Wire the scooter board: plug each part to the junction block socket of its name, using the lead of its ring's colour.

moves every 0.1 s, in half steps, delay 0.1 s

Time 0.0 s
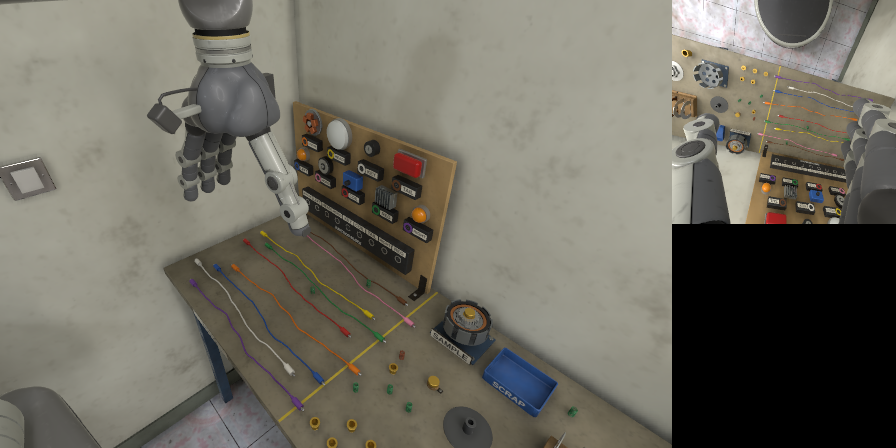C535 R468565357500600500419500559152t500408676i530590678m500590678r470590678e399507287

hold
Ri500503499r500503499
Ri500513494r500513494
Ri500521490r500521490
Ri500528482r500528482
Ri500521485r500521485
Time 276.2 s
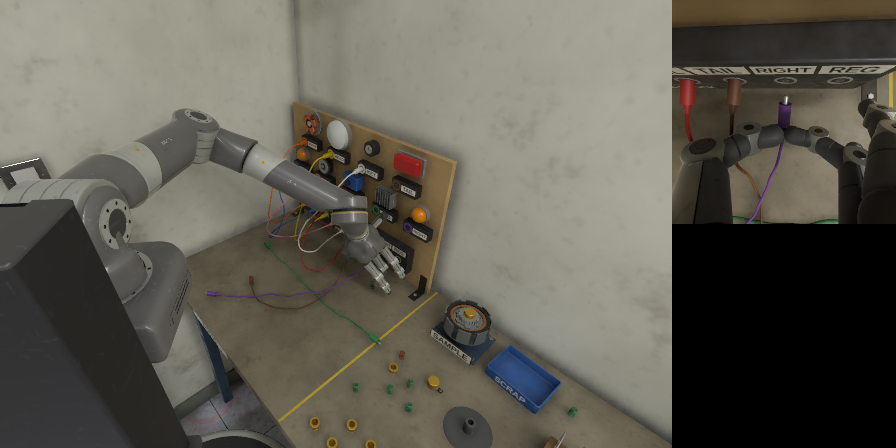C535 R525681456527590535564511424000t500487658i530595676m500510660r470595676e418578446

R500500500t500504498i500501500m500495498
R501500501r500502499
R505500506i500502499r500503499
R509500510i500501499
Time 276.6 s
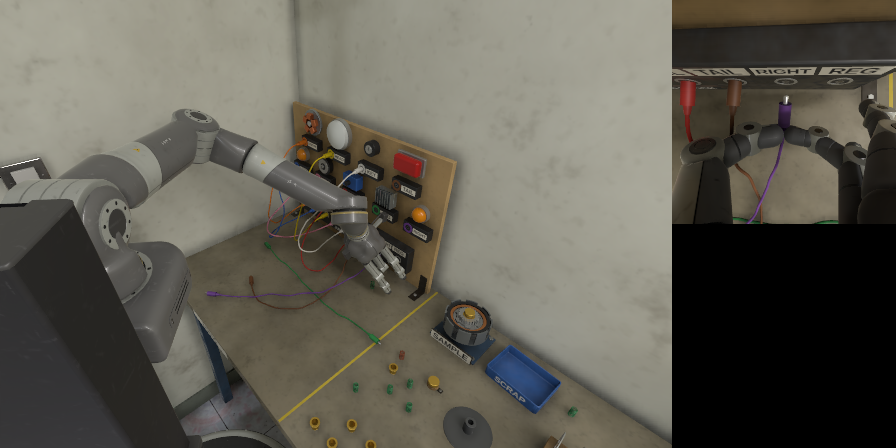C535 R526681456527589535564511424000t500487658i530596676m500510660r470595676e418578446

R511500512
R509500508
R507500505
R505500503
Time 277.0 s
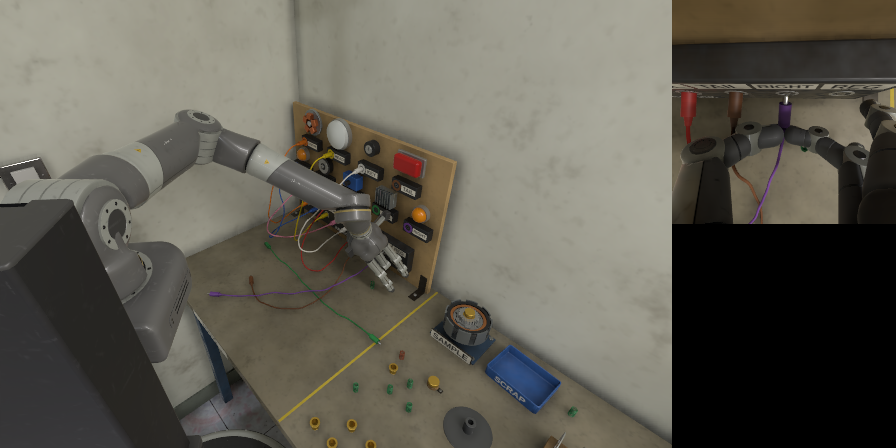C535 R528681458527589535564511424000t500487658i530597675m500510661r470597675e420579446

R505500503
R503498503
R501494501500500497500m500493496
R501492501502500496500m500492496r500499500
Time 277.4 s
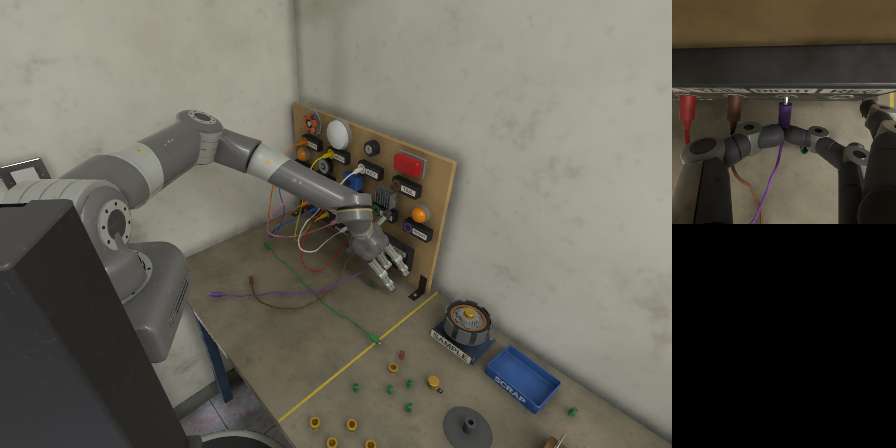C535 R528681459528589535564510424000t500487658i530597675m500510661r470597675e419579446

R503490500503502497500t500505497i500499501m500491495
R503488500503502497500t500506497m500490494r500498501
R503484500t500507496i500498501m500489493
R503482500503500497500m500488493
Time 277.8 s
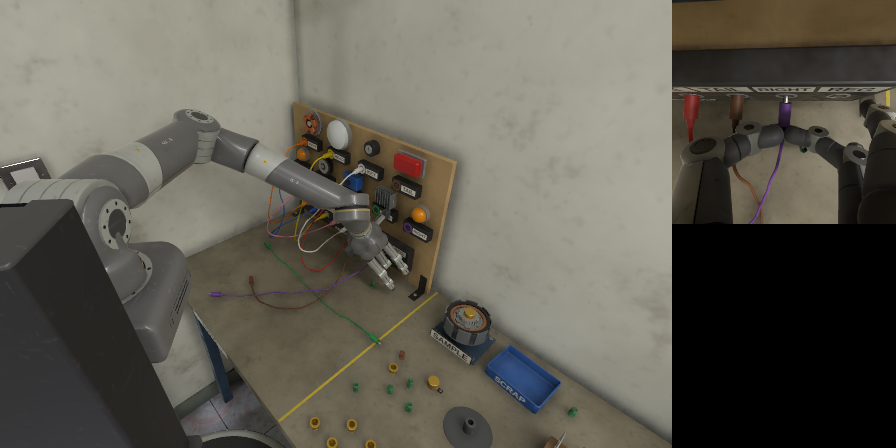C535 R528679458529588536564510424000t500487658i530596676m500510661r470596676e418578446

R506484500504500496500
R507486502503500495500
R508490506t500508495
R511494509501502499500
